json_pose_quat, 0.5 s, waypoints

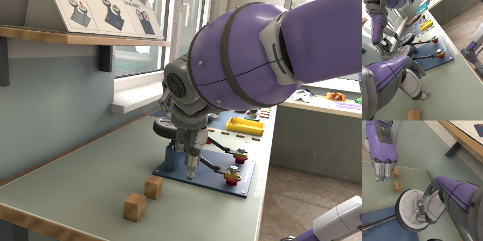R 459 72 157, 1 0 -100, 70 72 0, 12, tips 18 28 107, 18 64 108, 6 44 65, -10 42 58. L 365 230 103, 0 0 -100, -26 97 0, 45, tips 15 -17 125, 24 -77 125, 7 -77 125, -10 -40 66. Base. Camera 231 756 349, 29 -92 -27, -94 -33 10
{"right": {"position": [0.459, 0.072, 0.157], "rotation": [0.006, 0.377, 0.926, 0.000], "gripper": 0.012, "thumb": [0.018, 0.028, 0.107], "index": [0.018, 0.064, 0.108], "middle": [0.006, 0.044, 0.065], "ring": [-0.010, 0.042, 0.058]}, "left": {"position": [0.365, 0.230, 0.103], "rotation": [0.000, -0.132, 0.991, 0.001], "gripper": 0.045, "thumb": [0.015, -0.017, 0.125], "index": [0.024, -0.077, 0.125], "middle": [0.007, -0.077, 0.125], "ring": [-0.010, -0.040, 0.066]}, "base": [0.000, 0.000, 0.000]}

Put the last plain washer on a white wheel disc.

{"right": {"position": [0.429, 0.000, 0.199], "rotation": [0.005, 0.247, 0.969, -0.002], "gripper": 0.019, "thumb": [0.017, 0.023, 0.107], "index": [0.017, 0.071, 0.108], "middle": [0.006, 0.044, 0.073], "ring": [-0.010, 0.040, 0.065]}, "left": {"rotation": [0.000, -0.134, 0.991, 0.003], "ring": [-0.010, -0.040, 0.065]}}
